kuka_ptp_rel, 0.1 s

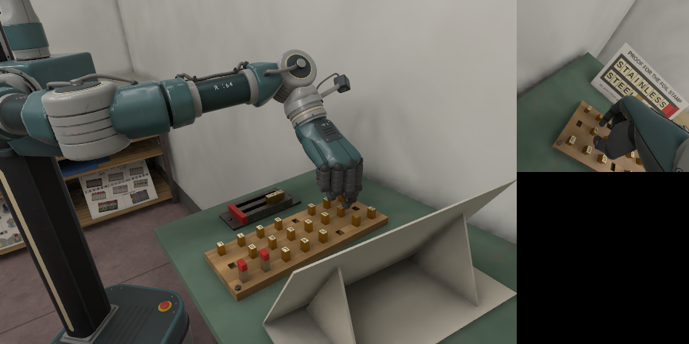R joints 92 21 -89 61 54 -88 85, 732 -149 50, 0 0 -100, 70 -72 0, 9, tips 15 30 124, 15 64 125, 6 44 74, -10 41 65, -21 40 59. Torso joints 545. Camera 738 -672 353, -24 87 -43, 97 23 -9

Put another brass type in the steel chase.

PTP_REL {A1 -0.51, A2 -0.06, A3 -0.06, A4 0.04, A5 -0.31, A6 0.30, A7 0.34}
GRIP(8.7)
